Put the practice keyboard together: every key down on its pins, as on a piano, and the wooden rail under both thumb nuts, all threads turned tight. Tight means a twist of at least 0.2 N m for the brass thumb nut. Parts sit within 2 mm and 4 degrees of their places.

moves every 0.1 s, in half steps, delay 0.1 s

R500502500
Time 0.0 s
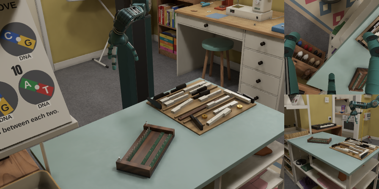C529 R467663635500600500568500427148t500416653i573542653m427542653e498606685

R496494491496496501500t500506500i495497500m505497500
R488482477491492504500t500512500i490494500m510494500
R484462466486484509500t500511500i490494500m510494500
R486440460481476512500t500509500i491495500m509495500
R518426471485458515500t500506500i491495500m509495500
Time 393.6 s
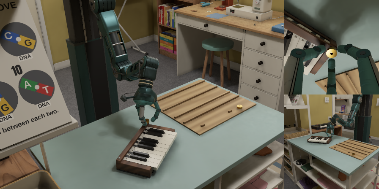C529 R497699551500600500536500593033t500475653i521512653m478513653e471670618

R504500528
R486502529
R465504515t500505498
R458504495t500510497
R468502471t500509497
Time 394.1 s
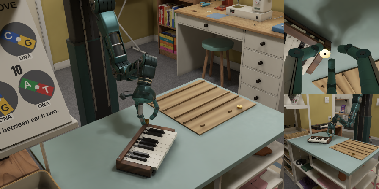C529 R493699554500600500536500593034t500474653i521512653m478513653e469671621

R491502457t500502500
R514502451t500499501m503498499
R529502462500502502500t500498501m508495497
R541502487m508495497
R541500515m502499499
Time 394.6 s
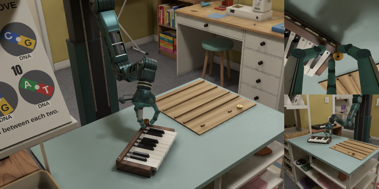C529 R496699546499600501536500593036t500475653i525514654m478512652e472668614

R537502537
R519502544i492495497m499501501
R491504541i493496497
R468504528i498499499
R451504512
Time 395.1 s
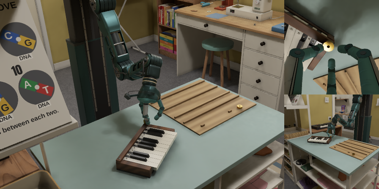C529 R499699553500600499536501593038t500467655i521512652m478513653e471671620

R452504496t500509498i501501501
R468502475t500509497
R493502461t500502499
R514502453
R527502464t500498501m507496498
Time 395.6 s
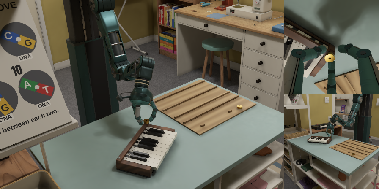C529 R493699548500600501536500593036t500476652i522513653m474515654e470669616

R537502487m507496498
R537500515m502499499
R533500535
R519502542i493496498m499501500
R493504538i493496498
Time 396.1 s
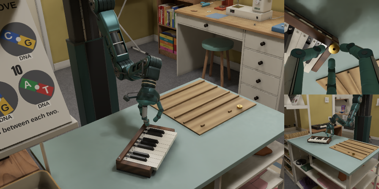C529 R500699552500600500536500593034t500475653i523513653m479512652e473669618

R470504526i498499499
R451504512
R454504496t500508497i501501500
R470502476t500508497
R493502461t500502499
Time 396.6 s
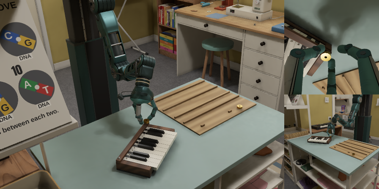C529 R492699553500600501536499593035t500475652i521512652m475514653e469671620

R514502455t500499500
R525502468t500498501m507496498
R531502494m507496498
R523502518m502499499
R506500525
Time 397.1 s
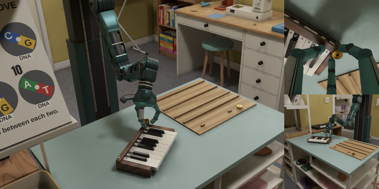C529 R497699548499600501536500593036t500474653i525514653m479512652e472668616

R494502520m499501500
R493504510
hold
hold
hold
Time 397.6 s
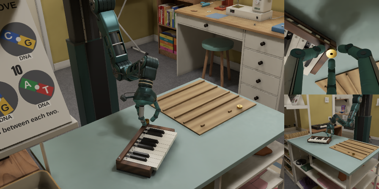C529 R496699550500600500536500593034t500474653i522513652m478513652e471670618

R500502500500470500500t500502500i498499500m501499500
R500504500500440500500t500507498i492495497m507496498
R498506500498424500500t500502499i498499499m501499499
R498504500498430498500t500507498i492495497m508495497
R500504500498454498500t500512495i485491493m515491493
